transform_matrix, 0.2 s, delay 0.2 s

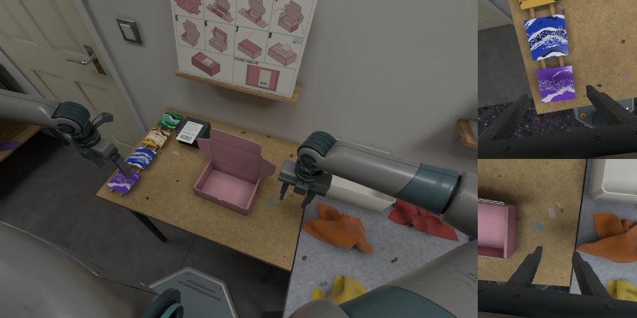R 506 -286 143, 0 0 -100, -6 -100 0, 60. L 417 357 103, 0 0 -100, -3 -100 0, 116. Base. Camera 163 -218 791, 54 19 -82, 34 -94 1
right matrix: 0.998 -0.056 -0.002 0.506 -0.056 -0.998 -0.004 -0.286 -0.002 0.004 -1.000 0.143; gripper: 0.060
left matrix: 0.999 -0.034 -0.002 0.417 -0.034 -0.999 -0.004 0.357 -0.002 0.005 -1.000 0.103; gripper: 0.116
base: 0.000 0.000 0.000

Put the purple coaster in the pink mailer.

right matrix: 0.998 -0.056 -0.002 0.506 -0.056 -0.998 -0.003 -0.286 -0.002 0.003 -1.000 0.143
left matrix: 0.999 -0.039 -0.002 0.417 -0.039 -0.999 -0.005 0.357 -0.002 0.005 -1.000 0.076
